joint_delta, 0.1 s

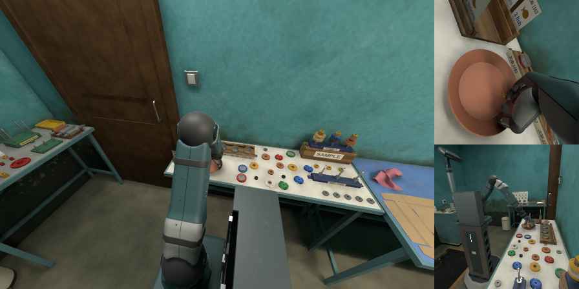R joints 90 31 115 -1 -25, 64 -543 807, -26 -2 -97, 35 -93 -7, 4, tips 17 33 106, 18 61 107, 6 43 73. Torso joints 534. Base. Head -79 39. Camera -45 89 1497, 14 -76 -63, -98 -19 0

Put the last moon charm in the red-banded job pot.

R495491519496499501t500500500i499501501m500500501 B500500500 E500500
